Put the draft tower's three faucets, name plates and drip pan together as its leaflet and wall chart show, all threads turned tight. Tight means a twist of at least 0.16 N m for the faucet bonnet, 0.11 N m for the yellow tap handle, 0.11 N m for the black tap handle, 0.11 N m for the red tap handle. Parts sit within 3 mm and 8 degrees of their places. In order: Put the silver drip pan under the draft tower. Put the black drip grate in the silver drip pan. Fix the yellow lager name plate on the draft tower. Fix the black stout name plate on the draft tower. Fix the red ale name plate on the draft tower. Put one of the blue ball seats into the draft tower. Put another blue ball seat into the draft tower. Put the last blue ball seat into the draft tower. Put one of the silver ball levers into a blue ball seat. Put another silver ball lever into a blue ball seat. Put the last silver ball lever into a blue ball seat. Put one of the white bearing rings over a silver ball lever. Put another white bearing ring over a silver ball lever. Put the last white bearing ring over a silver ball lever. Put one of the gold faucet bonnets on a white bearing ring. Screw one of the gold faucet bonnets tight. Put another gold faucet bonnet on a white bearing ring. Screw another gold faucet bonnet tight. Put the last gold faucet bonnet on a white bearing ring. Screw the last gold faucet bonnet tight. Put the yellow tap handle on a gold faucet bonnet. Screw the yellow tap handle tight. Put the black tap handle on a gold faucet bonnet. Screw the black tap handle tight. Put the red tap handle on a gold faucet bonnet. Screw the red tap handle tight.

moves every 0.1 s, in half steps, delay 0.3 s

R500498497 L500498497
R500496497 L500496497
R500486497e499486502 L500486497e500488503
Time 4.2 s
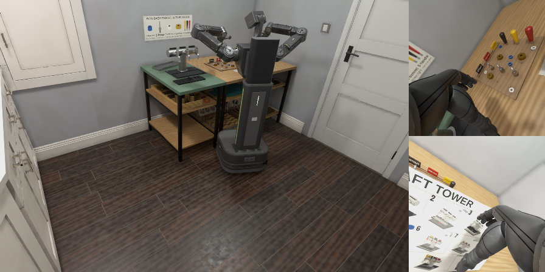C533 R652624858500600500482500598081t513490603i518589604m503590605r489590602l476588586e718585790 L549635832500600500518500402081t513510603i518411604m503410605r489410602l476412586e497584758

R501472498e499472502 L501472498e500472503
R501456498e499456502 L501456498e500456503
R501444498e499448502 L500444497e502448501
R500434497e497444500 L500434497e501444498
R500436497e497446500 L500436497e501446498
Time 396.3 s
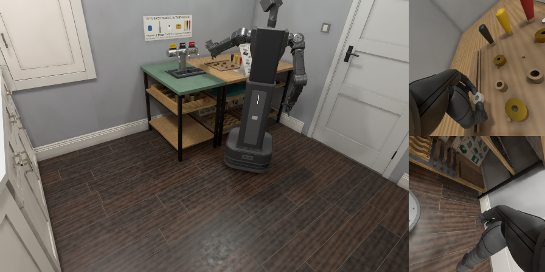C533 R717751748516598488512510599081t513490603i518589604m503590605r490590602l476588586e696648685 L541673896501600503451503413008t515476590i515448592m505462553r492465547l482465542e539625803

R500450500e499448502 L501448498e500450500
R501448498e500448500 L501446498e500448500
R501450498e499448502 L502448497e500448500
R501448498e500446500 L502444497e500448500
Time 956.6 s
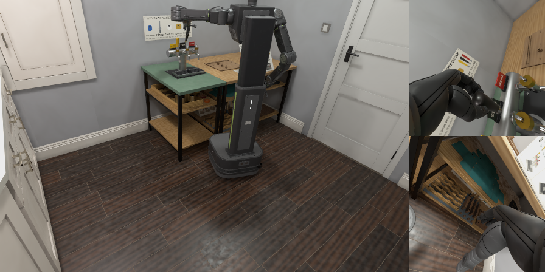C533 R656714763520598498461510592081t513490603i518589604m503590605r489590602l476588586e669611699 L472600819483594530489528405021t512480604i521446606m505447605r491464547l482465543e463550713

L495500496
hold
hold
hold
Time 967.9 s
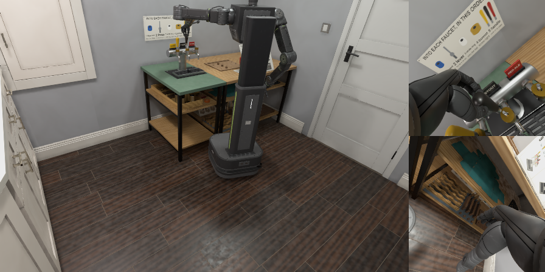C533 R656715763520598498461510592081t513490603i518589604m503590605r489590602l476588586e668611698 L471604819499600506557506418021t513480605i521446606m506447605r491464547l482465543e464550724

L502504499
L502506499
L502506499
L502508499
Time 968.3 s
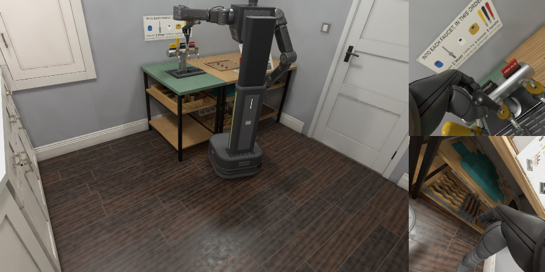C533 R656715763520598498461510592081t513490603i518589604m503590605r489590602l476588586e668611698 L473605818499600506557506418021t513480605i521446606m506447605r491464547l482465543e464550724

L502508499
hold
L502508499500500500500
hold
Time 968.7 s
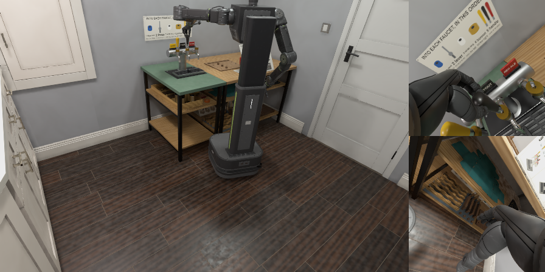C533 R657715763520598498461510592081t513490603i518589604m503590605r489590602l476588586e668611699 L473606818499600507557506418021t513480605i521446606m506447605r491464547l482465543e464550724

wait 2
L499498498
L499490498
L494486501
L489486506499500503500
L487488505
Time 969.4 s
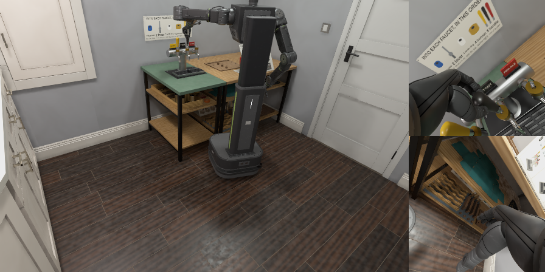C533 R657715763520598498461510592081t513490603i518589604m503590605r489590602l476588586e668611699 L473606818498600507557507418021t513480605i521446606m506447605r491464547l482465543e464550724

L487490505
L490492503499500503500
hold
hold
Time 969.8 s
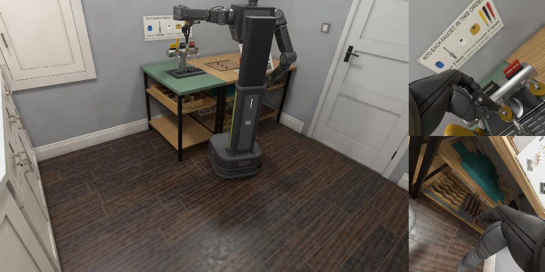C533 R656715763520598498461510592081t513490603i518589604m503590605r489590602l476588586e668611698 L471604818498600506557506418021t513480605i521446606m506447605r491464547l482465543e464550724

hold
hold
L515502499496500502500
L526506497494500501500
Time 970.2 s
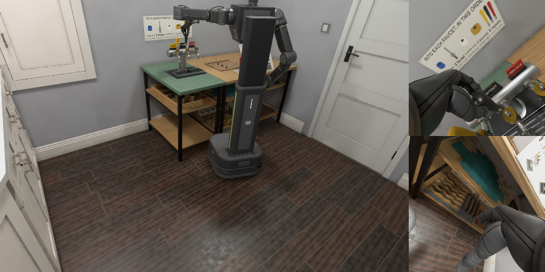C533 R656715763520598498461510592081t513490603i518589604m503590605r489590602l476588586e668611698 L470604819497600506557507418021t513480605i521446606m506447605r491464547l482465543e464550725

L528508497494500501500
L519508497
L510506497
L505506497
L503506496
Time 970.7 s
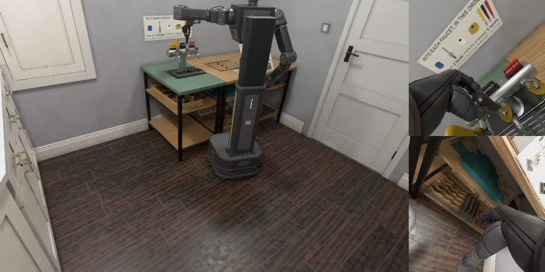C533 R656715763520598498461510592081t513490603i518589604m503590605r489590602l476588586e668611698 L473605819496600503557505418021t513480605i521446606m506447605r491464547l482465543e465550727

L502506499
L502506499
L502508499
hold
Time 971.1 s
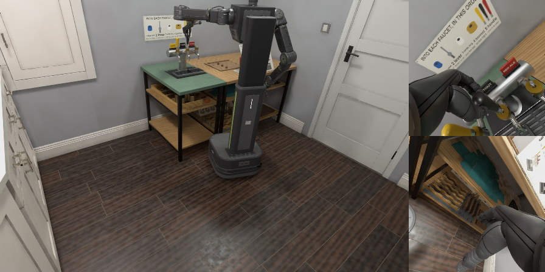C533 R656715763520598498461510592081t513490603i518589604m503590605r489590602l476588586e668611698 L474606819496600503557504418021t513480605i521446606m506447605r491464547l482465543e465550727

hold
L499500498
L499490498
L493488499502500499500
L487486500504500498500
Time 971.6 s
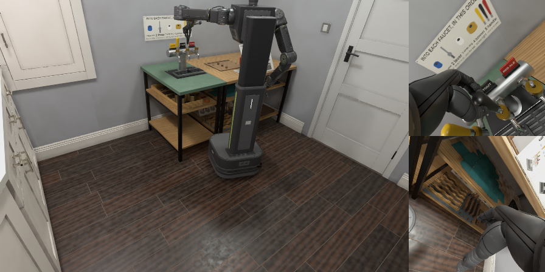C533 R657715763520598498461510592081t513490603i518589604m503590605r489590602l476588586e668611699 L474606819496600503557505418021t513480605i521446606m506447605r491464547l482465543e465550727

L482488501504500495500
L482490501504500495500
L487494500
hold
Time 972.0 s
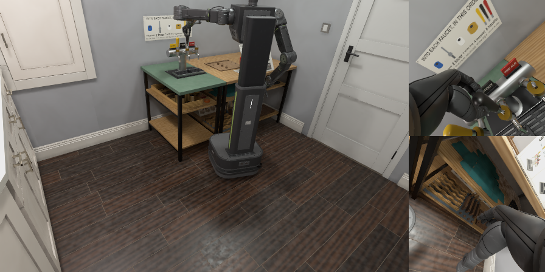C533 R656715763520598498461510592081t513490603i518589604m503590605r489590602l476588586e668611698 L472605819497600504557505418021t513480605i521446606m506447605r491464547l482465543e465550726

hold
hold
hold
L517500493496500502500e499494507
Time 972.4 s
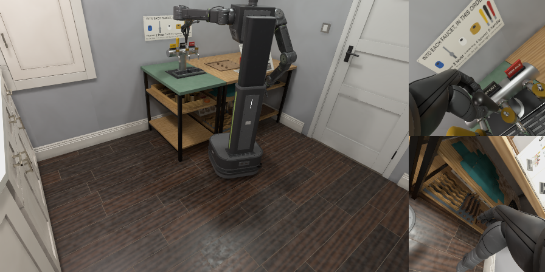C533 R656715763520598498461510592081t513490603i518589604m503590605r489590602l476588586e668611698 L470604819499600505557505418021t513480605i521446606m506447605r491464547l482465543e465550725

L527504490495500503500e501494511
L528504492495500503500e502496512
L520506494e502498508
hold
L505504497
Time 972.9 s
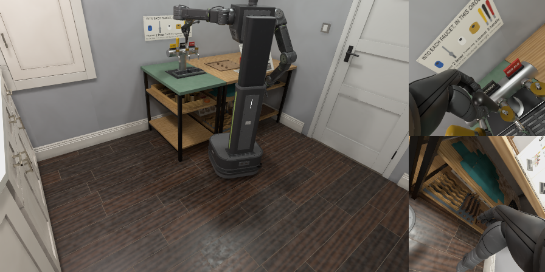C533 R656715763520598498461510592081t513490603i518589604m503590605r489590602l476588586e668611699 L472604819498600504557504418021t513480605i521446606m506447605r491464547l482465543e465550726

L504504498
L504506498t504477493i497518493
L501506497
L501506497
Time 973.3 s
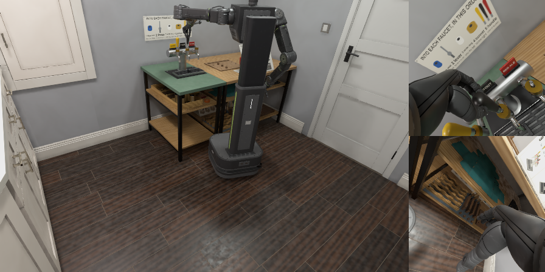C533 R656715763520598498461510592081t513490603i518589604m503590605r489590602l476588586e668611699 L474605818497600502557503418021t513480605i521446606m506447605r491464547l482465543e465549727

hold
hold
hold
hold
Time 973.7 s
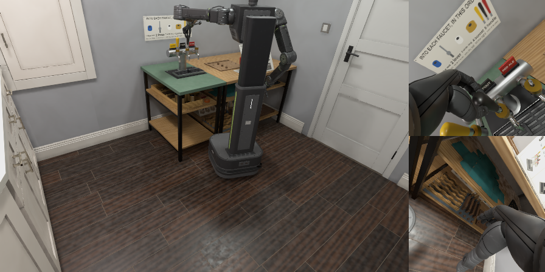C533 R656715763520598498461510592081t513490603i518589604m503590605r489590602l476588586e668611699 L474607818497600502557503418021t513480605i522446606m506447605r491464547l482465543e465550727

L502498499500494500500
L500500500499490498500
L500502500499486498500
L501502502498484496500
L501502502498484496500
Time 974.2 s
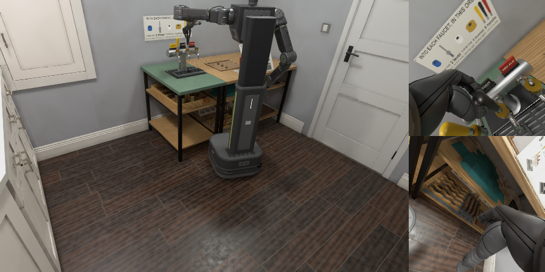C533 R656715763520598498461510592081t513490603i518589604m503590605r489590602l476588586e668611699 L474607818497600502558503418021t513480605i522446606m506447605r491464547l482465543e465550727

L500500500496492497500
L501500497497536499500
L503500496497584499500
L502500495499618498500
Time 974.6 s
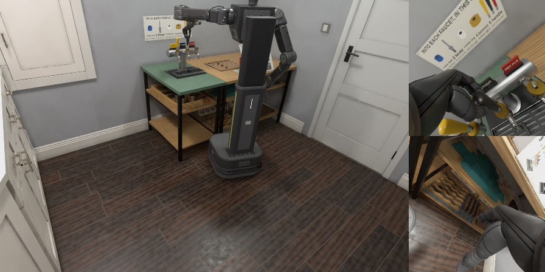C533 R656715763520598498461510592081t513490603i518589604m503590605r489590602l476588586e668611699 L473608819499600501564501424021t513480605i522446606m506447605r491464547l482465543e466550729

L502500495500628500500
L501498497502630499500
L500498500503630501500
L501498502504632498500t505477493m500505499e511516546
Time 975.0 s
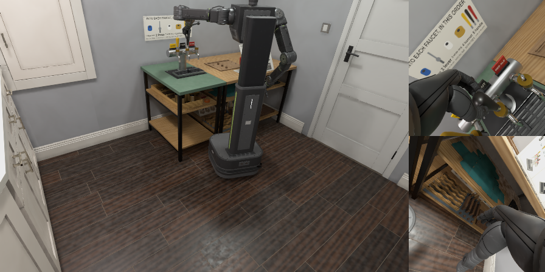C533 R657715763520598498461510592081t513490603i518589604m503590605r489590602l476588586e668611699 L474608818500600498534498406021t514480605i522446606m506447605r491464547l482465543e464550725

L501498502504636498500
L504498500504612495500
L504498500504570495500
Lt501476492m500503499
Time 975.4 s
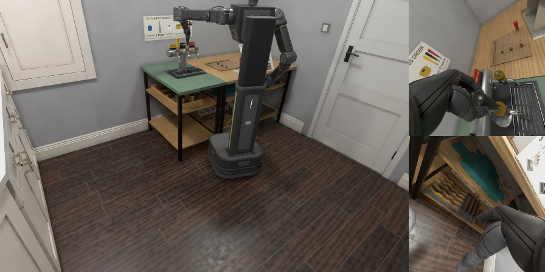C533 R657715763520598498461510592081t513490603i518589604m503590605r489590602l476588586e668611698 L473608818498600498451498413021t515480605i522446606m506447605r491464547l482465543e466553729

L503498496500510500500
hold
hold
Lt502483496i497512496m500503499
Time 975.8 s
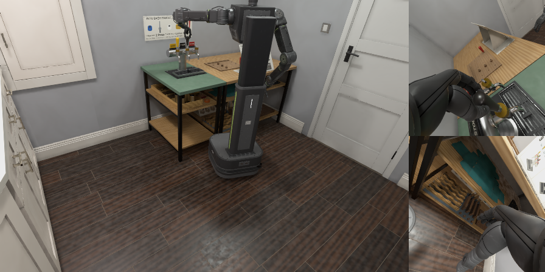C533 R656715763520598498461510592081t513490603i518589604m503590605r489590602l476588586e668611698 L473608819500600501421501438021t516480605i522446606m506448605r491464547l482465543e468555734

Lt501495499i499504499m500501500
Lt500501500i500499500m500499500
Lt500501500i500499500m500498500
Lt500501500i500498500m500498500
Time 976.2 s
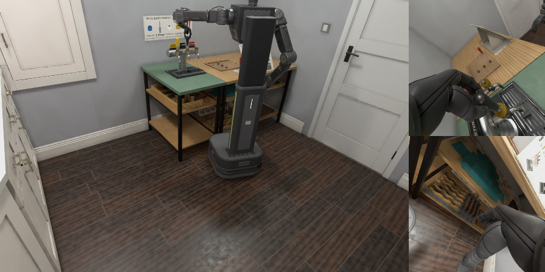C533 R656715763520598498461510592081t513490603i518589604m503590605r489590602l476588586e668611698 L474608818500600500420500439021t514481605i522446606m506447605r491464547l482465543e468555735

Lt500502500i500498500m500497500
Lt500505500i500492500m500492500r500500501l500500501
Lt499506500i499492500m500491500r500501503l500501503
Lt499502500
Lr500501505l501501504
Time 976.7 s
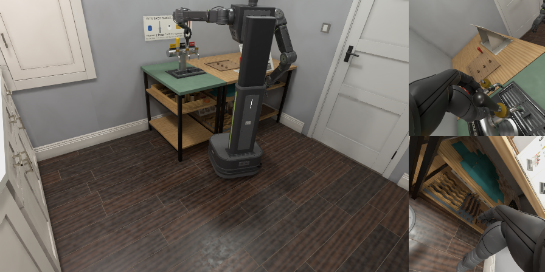C533 R656715763520598498461510592081t513490603i518589604m503590605r489590602l476588586e668611698 L474608818500600500421500439026t515483605i522443606m506445606r491464547l482465543e468555735

Lt499498500i499500500m499499500l500500503
Lr500500503
L502498499500490500500r500500502l500500501
L502498499500450500500l500500501
